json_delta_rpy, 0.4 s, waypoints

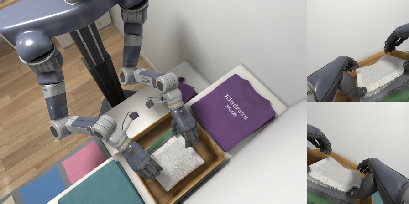R 633 -95 523, 43 26 -86, 89 4 45, 64, tips 15 7 124, 21 87 126, 4 87 126, -13 87 122, -28 89 109. L 628 51 522, 44 -26 -86, -89 -2 -45, 64, tips 15 -7 124, 21 -86 125, 4 -86 125, -13 -87 122, -28 -89 109. Base. Camera 677 -123 1286, -30 22 -93, 59 80 0

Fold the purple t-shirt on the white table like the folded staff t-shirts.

{"right": {"position": {"x": -6.4, "y": -1.5, "z": 24.7}, "grip": 0.81, "thumb": {"thumb_x": 0.0, "thumb_y": -7.6, "thumb_z": 0.0}, "index": {"index_x": 0.0, "index_y": 6.3, "index_z": 0.0}, "middle": {"middle_x": 0.0, "middle_y": 6.4, "middle_z": 0.0}, "ring": {"ring_x": 0.0, "ring_y": 6.8, "ring_z": 0.0}, "little": {"little_x": 0.2, "little_y": 5.7, "little_z": -2.2}}, "left": {"position": {"x": -5.9, "y": 2.6, "z": 25.1}, "rotation": {"roll": -0.1, "pitch": 0.0, "yaw": 0.0}, "grip": 0.81, "thumb": {"thumb_x": 0.0, "thumb_y": 7.4, "thumb_z": 0.0}, "index": {"index_x": 0.0, "index_y": -6.5, "index_z": 0.0}, "middle": {"middle_x": 0.0, "middle_y": -6.6, "middle_z": 0.0}, "ring": {"ring_x": 0.0, "ring_y": -6.5, "ring_z": 0.0}, "little": {"little_x": 0.0, "little_y": -5.4, "little_z": -1.6}}, "base": {"forward": 0.0, "left": -0.1, "turn_left": 0.0}}
